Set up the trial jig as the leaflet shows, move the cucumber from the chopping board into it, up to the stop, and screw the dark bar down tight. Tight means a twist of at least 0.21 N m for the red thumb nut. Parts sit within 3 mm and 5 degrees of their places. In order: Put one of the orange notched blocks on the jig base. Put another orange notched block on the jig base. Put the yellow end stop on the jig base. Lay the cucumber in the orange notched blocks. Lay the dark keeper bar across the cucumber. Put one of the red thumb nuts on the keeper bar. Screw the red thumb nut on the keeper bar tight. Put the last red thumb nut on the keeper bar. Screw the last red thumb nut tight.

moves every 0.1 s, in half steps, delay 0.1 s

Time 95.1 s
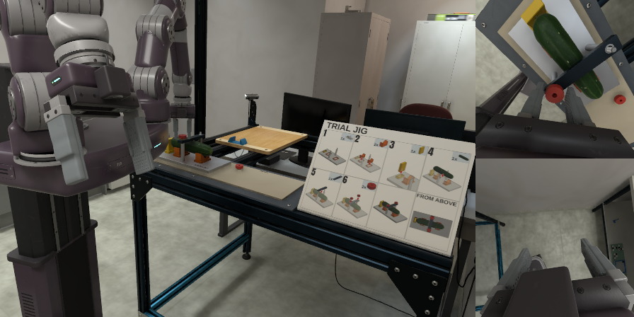C518 R463540352530589465450483415094e409453417 L448590587500600500600500508039e444470556

L500500498500474500500
L500498498500430500500
L500498498500400500500
L498498498500392500500
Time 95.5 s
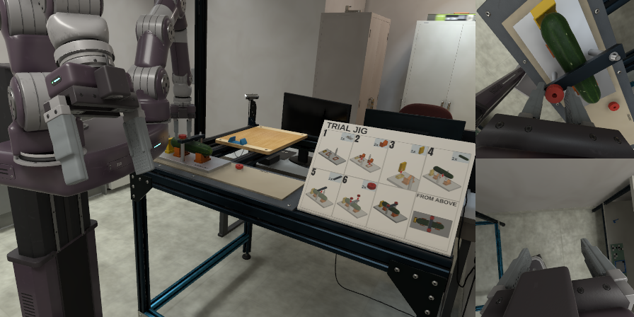C518 R463540352530589465450483415094e409453417 L449590587500600500595500531038e444470557

L500498498500392500500
L500498498500390500500
L500500498500390500500
Re500502500 L500500498500390500500e501498508
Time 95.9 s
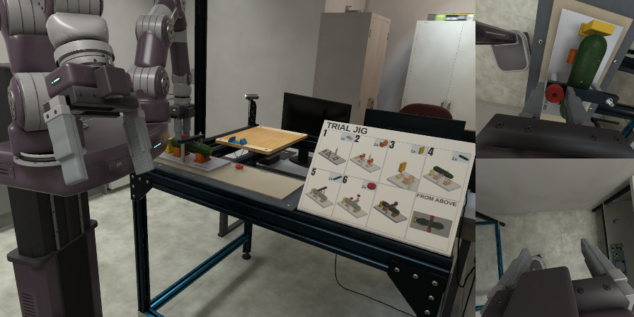C518 R463540352530589465450483415094e409453417 L448590587500600500542500591038e444470556

L500498498498390500500
L500498498498390500500
L500498498500392500500
L500498498500390500500
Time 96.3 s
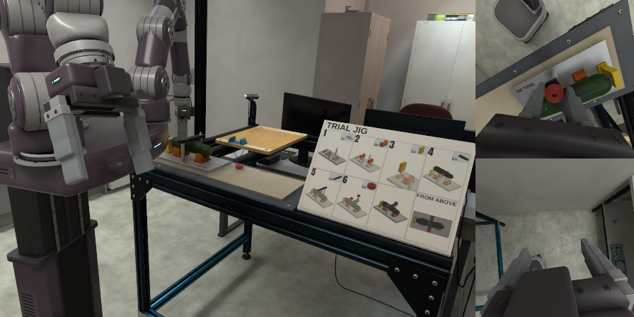C518 R463540352530589465450483415094e409453417 L448590587500600500461500592038e444470557

L500498498498390500500
L500498498498392500500
L500500498500392500500
L500498498500390500500
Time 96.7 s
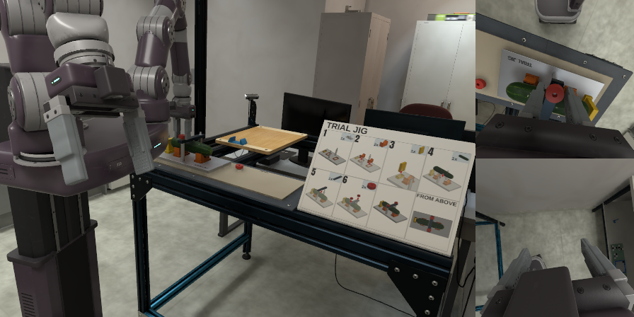C518 R463540352530589465450483415094e409453417 L449590587500600499406501534038e444470557

L500498498500390500500
L500498498500390500500
L500498498500390500500
L500498498498392500500
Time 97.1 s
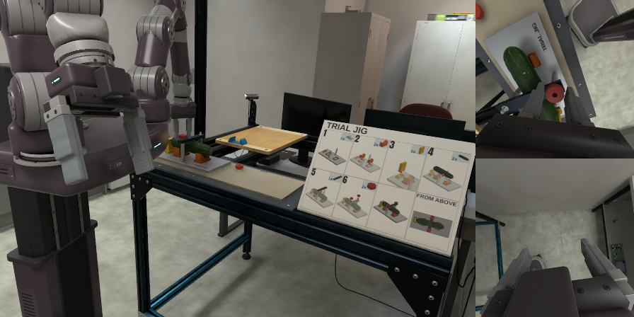C518 R463540352530589465450483415094e409453417 L449590587500600500412500453038e444470557

L500500498498392500500
L500500498500390500500
L500498498500390500500
L500498498500390500500
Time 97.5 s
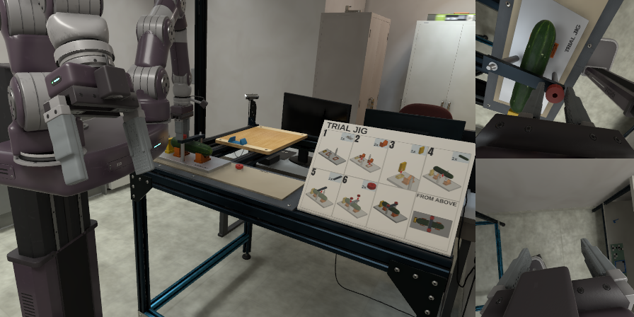C518 R463540352530589465450483415094e409453417 L449590587500600499474499403038e444470557

L500498498500390500500
L500498498500390500500
L500498498500392502500
L500498500500392502500
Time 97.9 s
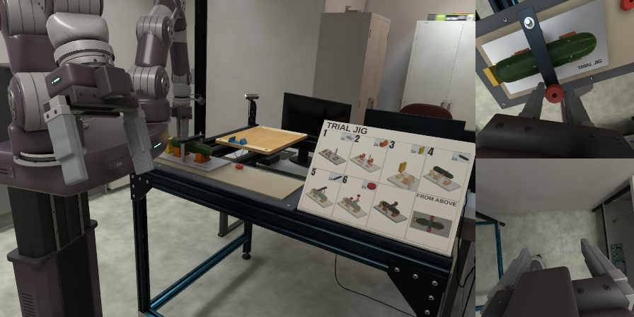C518 R463540352530589465450483415094e409453417 L449590587501600500554499416038e443470557

L500498500500414500500
L500498498500458500500
hold
hold
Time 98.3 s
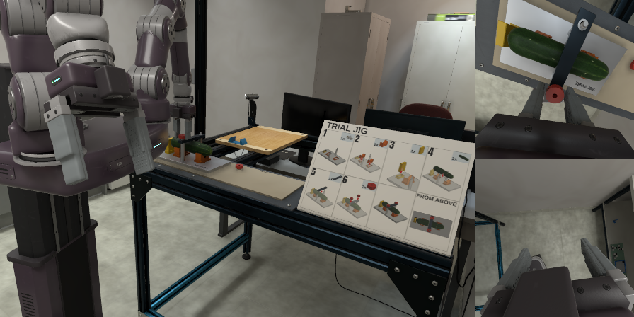C518 R463540352530589465450483415094e409453417 L449590587500600500592500461038e444470557

L498500498500500500482
hold
hold
hold
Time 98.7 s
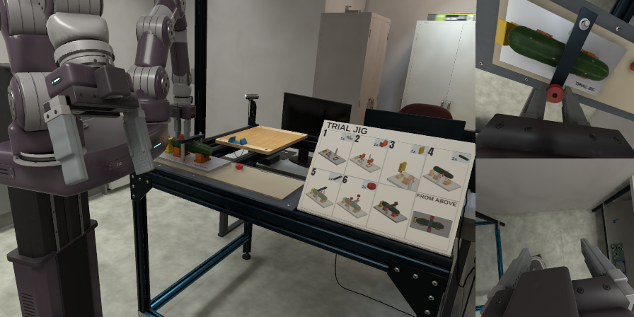C518 R463540352530589465450483415094e409453417 L448590587500600499592500461030e444470557

L498498498500508500500
L498498498502546500500
L498498498502588500500
L498498498500606500500
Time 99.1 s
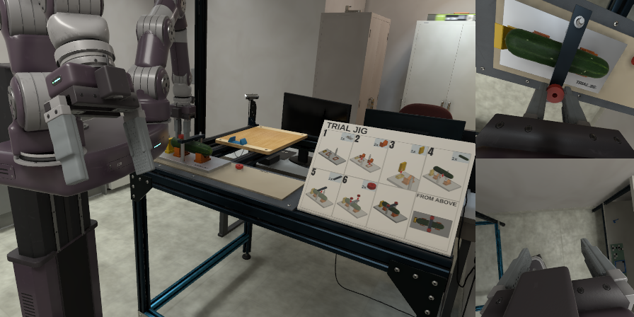C518 R464540352530589465450483415094e409453417 L448590587500600500585500448030e444470557

L500498498500610500500
L500498498500612500500
L500498498500608498500
L500498498502608498500
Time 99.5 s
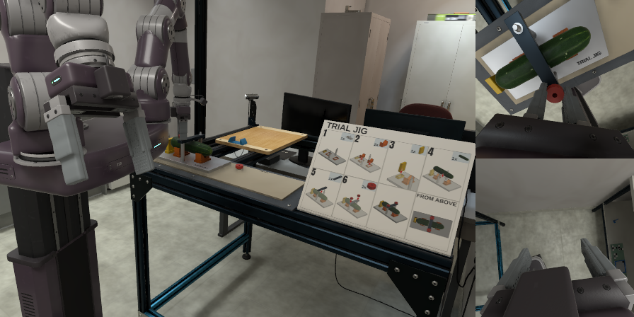C518 R463540352530589465450483415094e409453417 L448590587500600499520499402030e444470557

L498498498502610500500
L498498498502610500500
L498498498500610500500
L498498498500610500500
